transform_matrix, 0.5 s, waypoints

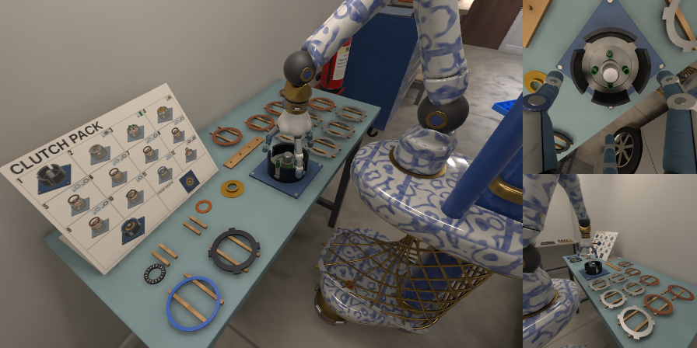R 364 236 101, 0 1 -100, -97 -26 0, 142, tips 0 -80 147, 70 40 147, -71 41 147. Base. Camera 82 780 604, 42 -59 -69, -81 -58 0
matrix: 0.262 -0.965 0.000 0.364 -0.965 -0.262 0.006 0.236 -0.005 -0.002 -1.000 0.101; gripper: 0.142; thumb: 0.000 -0.080 0.147; index: 0.070 0.040 0.147; middle: -0.071 0.041 0.147
base: 0.000 0.000 0.000

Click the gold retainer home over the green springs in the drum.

matrix: 0.262 -0.965 0.000 0.392 -0.965 -0.262 0.006 0.266 -0.005 -0.002 -1.000 0.116; gripper: 0.125; thumb: 0.000 -0.069 0.147; index: 0.060 0.035 0.147; middle: -0.060 0.035 0.146
